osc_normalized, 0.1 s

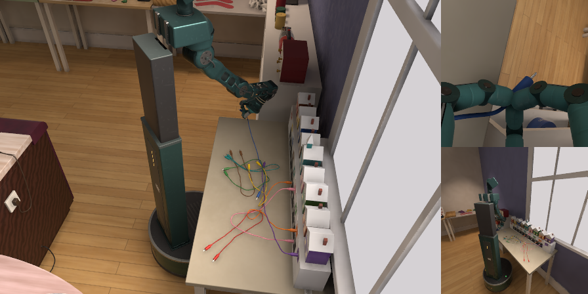R 452 185 55, -19 63 -75, 72 61 33, 1, tips 0 -10 137, 5 3 134, -9 5 137. Base. Camera -496 -1215 1309, 37 64 -67, 88 -48 2

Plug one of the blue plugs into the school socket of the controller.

[0.028, 0.083, 0.006, 0.027, 0.008, -0.118, 1.00, 0.000, 0.000, 0.000, 0.000, 0.000, 0.000, 0.000, 0.000, 0.000, 0.000, 0.000, 0.000]
